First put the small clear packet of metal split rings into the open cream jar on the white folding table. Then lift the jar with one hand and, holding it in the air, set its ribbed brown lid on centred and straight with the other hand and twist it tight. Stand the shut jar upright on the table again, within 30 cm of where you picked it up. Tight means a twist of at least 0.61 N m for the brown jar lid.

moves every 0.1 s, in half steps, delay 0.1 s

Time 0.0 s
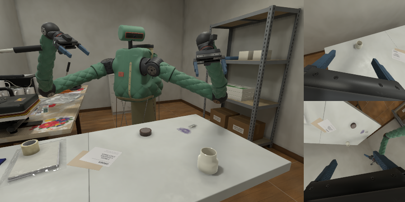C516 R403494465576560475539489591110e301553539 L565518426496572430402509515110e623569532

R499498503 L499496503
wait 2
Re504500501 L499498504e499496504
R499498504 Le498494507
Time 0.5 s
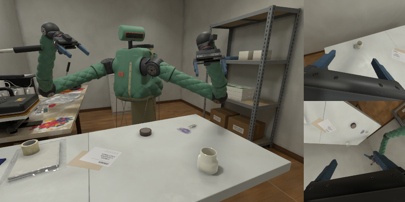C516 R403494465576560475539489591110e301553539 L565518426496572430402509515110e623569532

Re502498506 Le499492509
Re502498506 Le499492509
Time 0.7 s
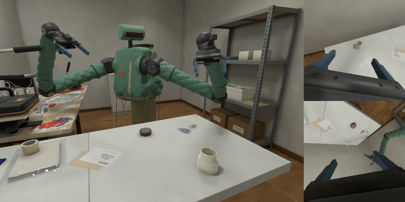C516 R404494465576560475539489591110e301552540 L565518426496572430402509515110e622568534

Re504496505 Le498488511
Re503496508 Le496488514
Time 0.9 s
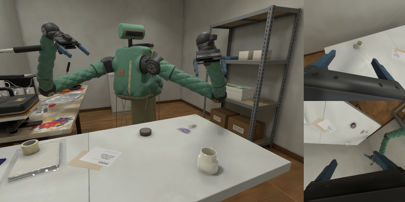C516 R403494465576560475539489591110e300552541 L565518426496572430402509515110e622567535

Re503494509 Le496486514
Re501492510 Le495486517
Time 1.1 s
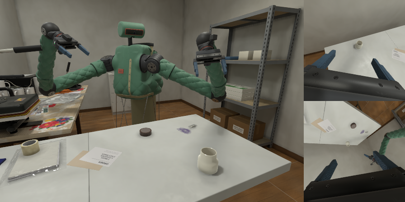C516 R403494465576560475539489591110e300551542 L565518426496572430402509515110e622566537

Re502492512 L499498503e496484518
R499498503e503490514 Le495482521
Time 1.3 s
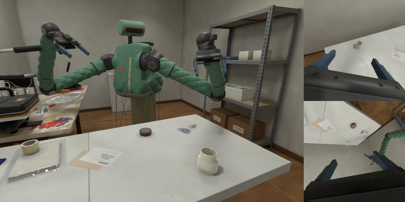C516 R403494465576560475539489591110e300550544 L565518426496572430402509515110e621565539

Re505490513 Le495480521
Re503488516 Le493478524
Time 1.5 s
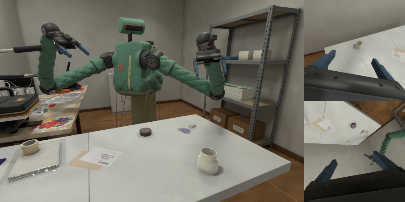C516 R403494465576560475539489591110e300548546 L565518426496572430402509515110e620563541

Re503488516 Le493478524
Re503486516 Le493476524
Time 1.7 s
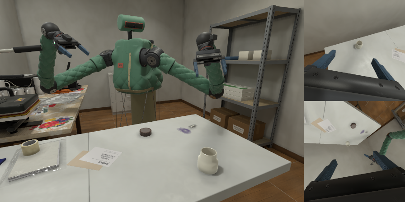C516 R403494465576560475539489591110e300547548 L565518426496572430402509515110e619561544

Re503486516 Le493476524
Re503486516 Le493476522
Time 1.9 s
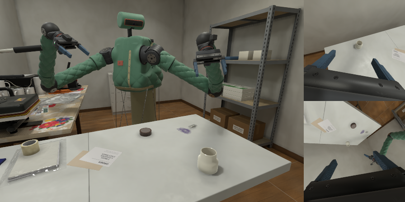C516 R403494465576560475539489591110e300545550 L565518426496572430402509515110e619559547

Re503486516 Le492476520
Re503484516 Le492474520
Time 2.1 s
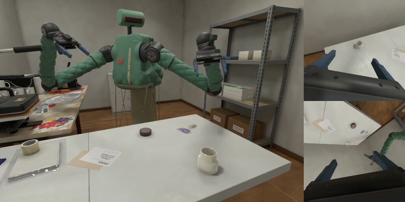C516 R403494465576560475539489591110e300543552 L565519426496572430402509515110e618557549

Re504484518 Le493474522
Re505484515 Le493472522
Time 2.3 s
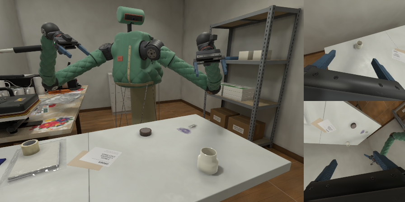C516 R403494465576560475539489591110e300543553 L565518426496572430402509515110e617556551

Re505484515 Le492474520
Re505482515 Le491472518
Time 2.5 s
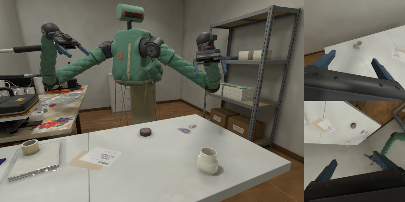C516 R404494465576560475539489591110e300540556 L565519426496572430402509515110e616552555

Re504482518 Le491472518
Re506482517 Le491470518
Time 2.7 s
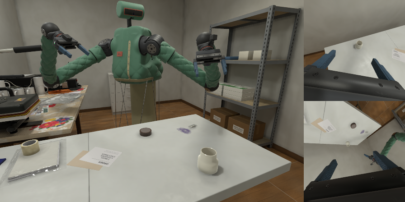C516 R404494465576560475539489591110e301538558 L565518426496572430402509515110e615549557

Re505480515 Le491470518
Re507482513 Le493474515
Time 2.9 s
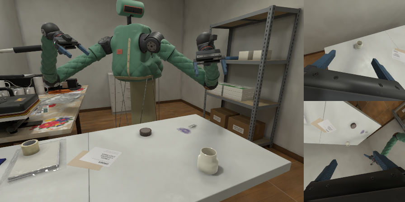C516 R403494465576560475539489591110e301536560 L565518426496572430402509515110e614546560

Re506486511 L499496504e495478510
Re505488507 Le496480506
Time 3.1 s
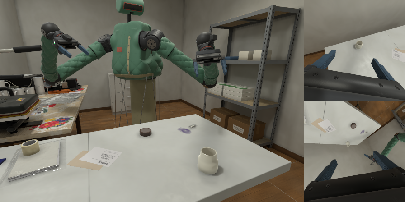C516 R403494465576560475539489591110e301534562 L565519426496572430402509515110e613544562

Re504488505 L499494503e497482503
Re506490504 Le496484501
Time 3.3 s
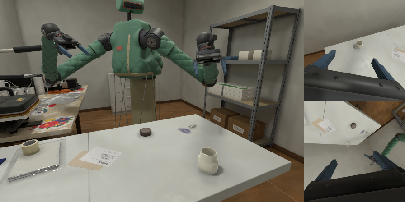C516 R403494465576560475539489591110e301533563 L565518426496572430402509515110e613543563

hold
R499494504e504494501 Le497490499
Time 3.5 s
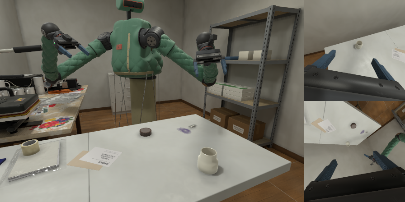C516 R403494465576560475539489591110e301532564 L565518426496572430402509515110e613542564

Re504494499
R499494503
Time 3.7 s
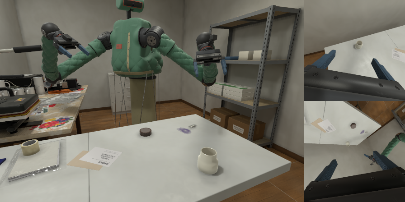C516 R404494465576560475539489591110e301532564 L565518426496572430402509515110e612542564

hold
hold
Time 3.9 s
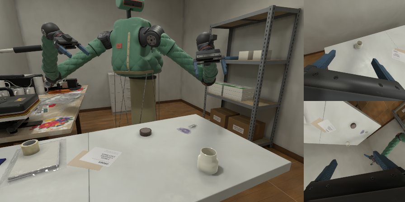C516 R404494465576560475539489591110e301531564 L565518426496572430402509515110e612541565

hold
R509506501495496504500 L500500506500502500500
R522518501488492508500 L498508511502504499494
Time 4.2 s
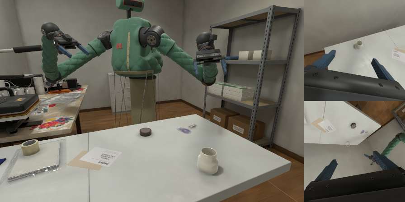C516 R404494465576560475539489591110e302531564 L565518426496572430402509515110e612541565

R540536499478486516500 L498522520504508499500
R556554497470480523496 L497534527506512498488
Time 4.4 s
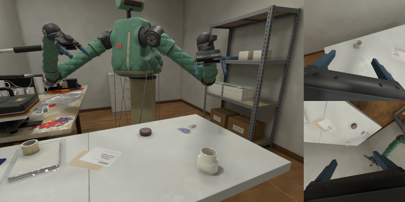C516 R406497465575561474536496593110e303532563 L565520427495572431402509517109e612541567

R568566495466474529500 L497546535508516497500
R572570494464472532494 L495556540509518497493
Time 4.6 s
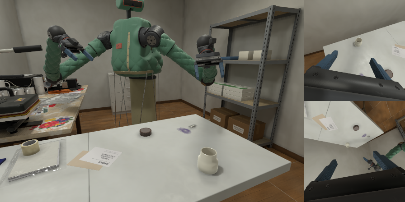C516 R411502464572564473530506595110e304533562 L565523429493574433403509521098e612542569

R572570494464470532500 L496560542509520497500
R573572496464468532500 L494562544511522496493
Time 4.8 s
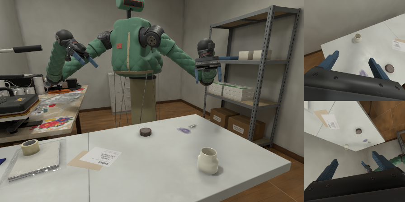C516 R421512463566570471515525596104e309534557 L565531434488576437405510529091e611542577

R573570496466468531500 L494560544511522496500
R572570494467468533496 L494562544512520498493
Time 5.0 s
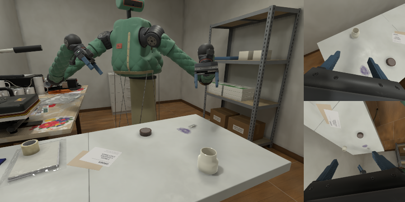C516 R427518462562572470504535594104e310534555 L564536437485578440407510535084e612542580

R572570494470466534500 L494562544510520499500e505486538
R574572493472464535500 L494562544509520497493
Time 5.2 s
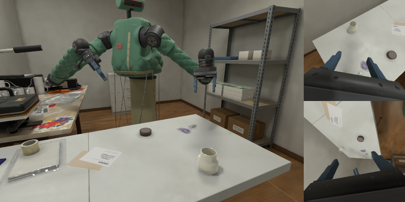C516 R437527461556577468484547587100e316533549 L564545443481582445411509544077e612540587

R572570494474464535500 L496560544509520497500
R572570494474464535496e550492449 L496562544512522498493
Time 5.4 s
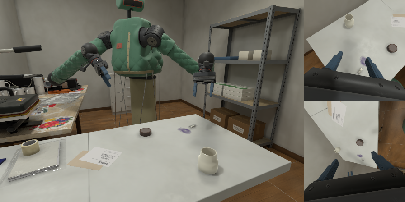C516 R445535460550580468467552579100e320532543 L563552447479584450414509551070e612539592

R570570494476464534500e553492447 L496560544511522496500
R573568496478462533500e558486443 L497562546511520496493
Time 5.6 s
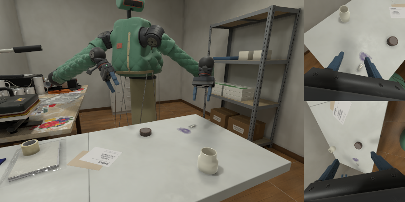C516 R450541459545583467454554571096e323532541 L563557450476585454417507556063e613538593

R573568496480460534500 L496560544509520497500
R573568496480460534496 L496560544510520499494
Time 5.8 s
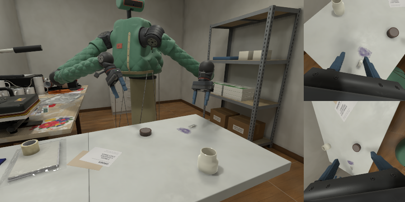C516 R458549458540585466439552559096e328530535 L563564455474587459422506562056e613536597

R575570495481458536500 L497562546512520498500
R570568494485460535500 L496556544509520497496
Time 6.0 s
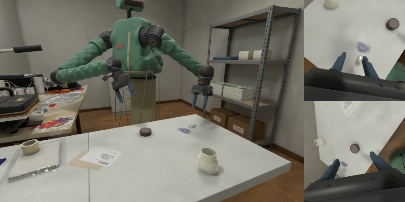C516 R466557457534588465424547545092e335528529 L563571459472589464427504568050e614534599

R570566494487460534500 L497550539509518497500
R562558495487466530500 L499540532508514497500
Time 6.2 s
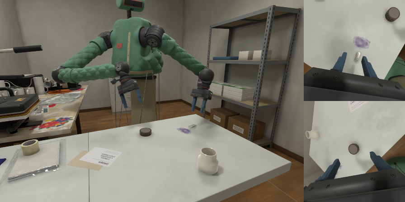C516 R476566456526590465411536527092e346523520 L562579464470591471434502575046e615532602

R546542499491474522500e563488467 L497526522506510498500
R530524500495482515497 L497516516504506499500
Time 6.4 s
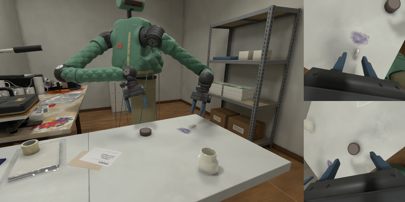C516 R482573455521591464405527514092e352521516 L562583467470592475437501578046e616531602

R511508502498492507497
L498498505500502500497
